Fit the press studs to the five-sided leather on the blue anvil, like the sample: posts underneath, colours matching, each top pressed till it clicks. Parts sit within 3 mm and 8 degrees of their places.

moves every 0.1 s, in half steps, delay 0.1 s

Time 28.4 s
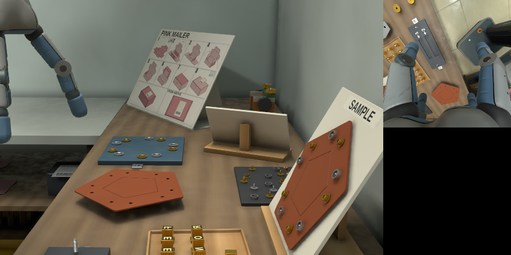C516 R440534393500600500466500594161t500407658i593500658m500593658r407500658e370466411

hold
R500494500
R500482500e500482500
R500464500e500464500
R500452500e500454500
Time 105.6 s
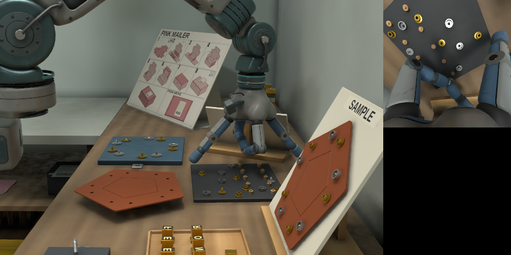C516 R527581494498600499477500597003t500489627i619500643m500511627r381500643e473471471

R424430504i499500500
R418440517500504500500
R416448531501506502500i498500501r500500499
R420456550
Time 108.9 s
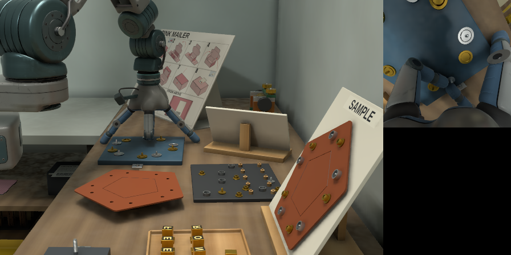C516 R472591547500600500496500600001t500490626i619500642m500510626r380500642e452470507

Ri498500502
R500500500
Ri497500502
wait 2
Ri499500501
Rm500501500
Rt500497501m500503501
Rt500495501i502500498m500506501r497500497
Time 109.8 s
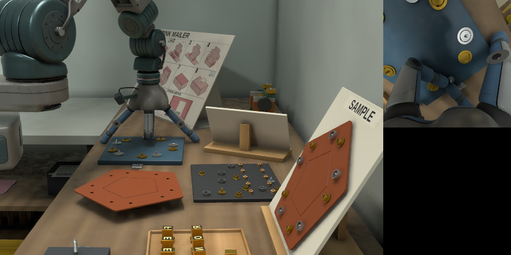C516 R472591547499600500496500600003t500489627i618500643m500511626r380500642e452470507

Rt500495501i504500497
Rt500496501m500505501r496500496
Rt500497501i505500496
R502496499t500497501m500503501
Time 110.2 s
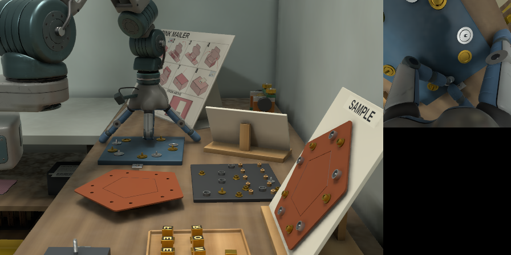C516 R472591547500600500496500600011t500485626i622500640m500515627r377500639e452469507

R504488495499500498500t500497502
R503470485499496498500t500499501m500501501
R498454471500488500500t500501500m500499500
R493452447500478500500
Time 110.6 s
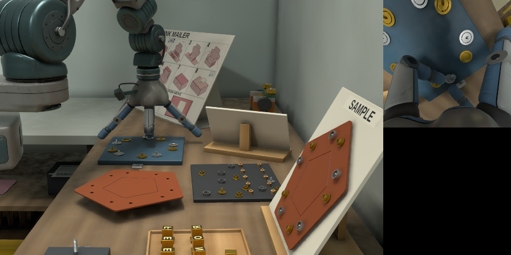C516 R472587545500600500494500600016t500482628i624500638m500517628r376500638e451467505

R489466419499470498500
R486480402499466498500
R486492398500464500500
R490498397500464500500
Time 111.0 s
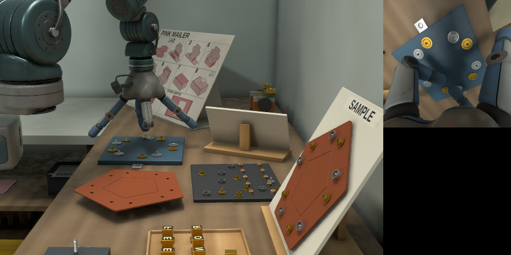C516 R470580528502600500472500596014t500484628i624500638m500516627r376500638e447459491

R495500397499466498500
R501500396499466498500
R508500397500466500500
R522500400500466500500
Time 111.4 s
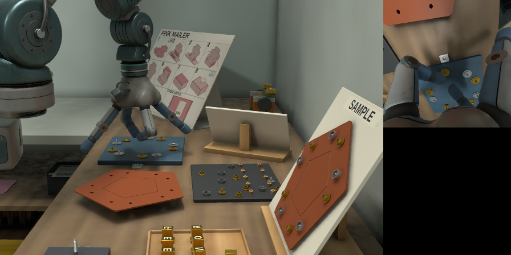C516 R469580506502600501448500585014t500484628i624500638m500516627r376500638e444455475

R535500404499466498500
R550500410499470498500
R561500417500476500500
R570500424500486500500
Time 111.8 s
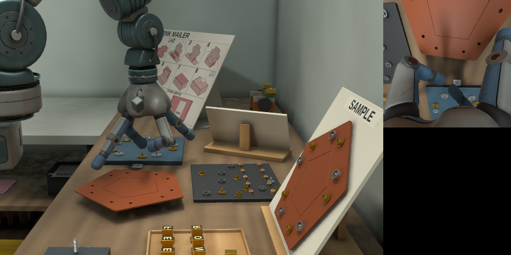C516 R479580484502600503428500570014t500484628i624500638m500516627r376500638e446454460

R575500430
R580500434
R582502438
R583504439e537528468
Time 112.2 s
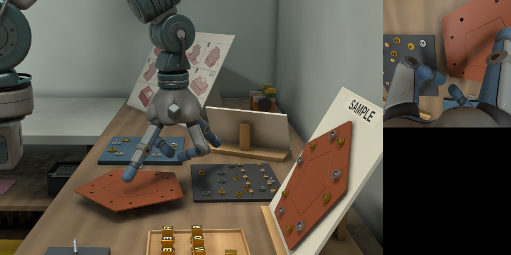C516 R496580470502600503427499568014t500484628i624500638m500516627r376500638e453458452

R584508441
R572516448
R558526460
R536528478
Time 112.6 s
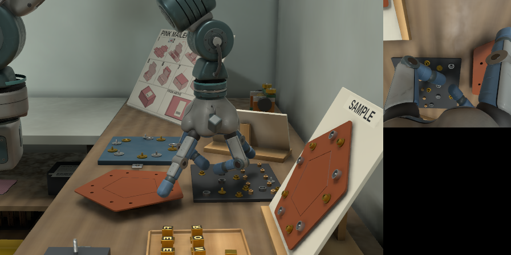C516 R510583460502600503427499568014t500484628i624500638m500516627r376500638e460463448

R516524491
R503516498
hold
hold
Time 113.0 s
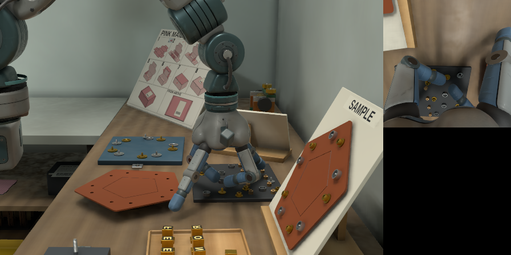C516 R513588457502600503427500568014t500484628i624500638m500516627r376500638e465467447

hold
R501508502
R502518503498500501500
R502522503
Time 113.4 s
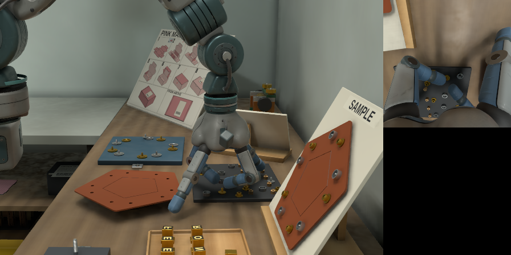C516 R513589457502600502427500568014t500484628i624500638m500516627r376500638e466469447

R501520502
R500516500
R498512501r499500499
Ri499500501
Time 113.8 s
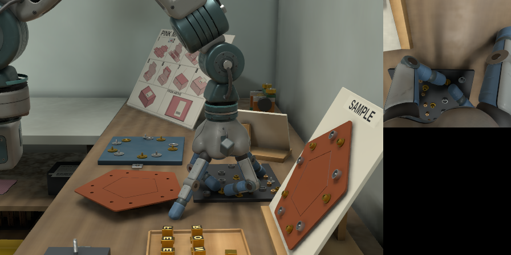C516 R513592458502600502427500568014t500484628i626500636m500516627r374500636e468470448

Ri498500502
Rr501500501
Ri497500503
Rt500505500i497500502m500495500r503500503
Ri498500502
Rt500505500m500495500r502500502
Rt500505500m500495500r502500502
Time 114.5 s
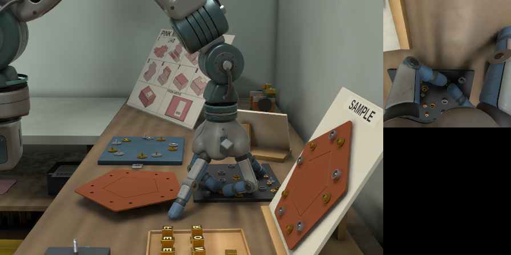C516 R513592458503600502427500568007t500487628i627500635m500513628r374500636e468470448

R500508500t500502498i496500504m500498498r503500502
Ri494500506m500497497r505500505
Ri493500507r506500506
hold
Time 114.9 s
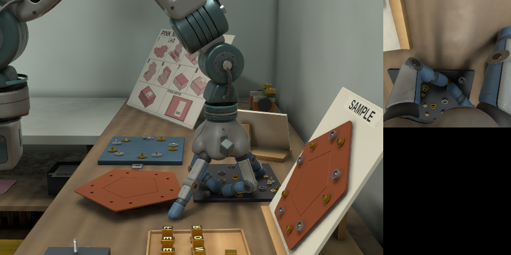C516 R513592458502600502427500568006t500488628i627500636m500513628r374500636e468470448

hold
Ri493500507r507500507
hold
R501508502
R501498502t500501499m500498498
R499482503r507500507
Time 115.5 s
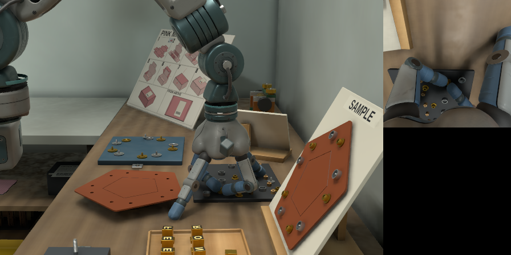C516 R513592458502600502427500568006t500488628i625500637m500513628r375500637e468470448

R492462509
R480446521
R460448543
R443460562
